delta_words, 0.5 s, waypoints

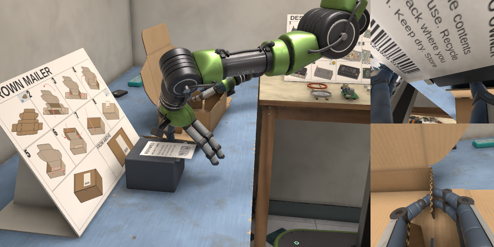R 31 413 1335, -84 52 18, 22 1 98, 0, tips 0 -6 144, 12 9 146, -12 8 146. L 18 408 895, 35 92 18, -69 13 71, 126, tips 0 79 143, 12 -74 146, -12 -74 146. Base. Camera 1252, 0 35 94, 100 1 0

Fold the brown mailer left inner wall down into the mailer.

R down 4 near 1 tipaway 1 cw 1 tipleft 1t500524485i500480490m500480490 L right 7 up 23 away 29 tipnear 2 cw 3 tipleft 3t500493504i500503501m500505502 B500500500
